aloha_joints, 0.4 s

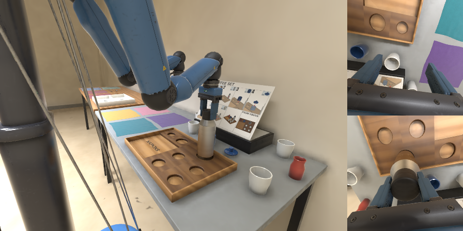R joints -17 14 99 0 -113 17, 492 -87 1024, 0 0 -100, 0 100 0, 51. L joints 2 21 93 0 -114 -2, 552 234 1047, 0 0 -100, 0 100 0, 94. Torso joints 835. Base. Camera -14 -579 1233, 53 80 -30, 84 -55 2
[0.039, 0.375, 1.616, 0.000, -1.991, -0.039, 1.00, -0.303, 0.250, 1.726, 0.000, -1.979, 0.302, 0.54, 0.835, 0.000, 0.000, 0.000]

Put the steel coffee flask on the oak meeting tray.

[0.039, 0.374, 1.618, 0.000, -1.992, -0.039, 1.00, -0.307, 0.247, 1.692, 0.000, -1.942, 0.306, 0.44, 0.835, 0.000, 0.000, 0.000]
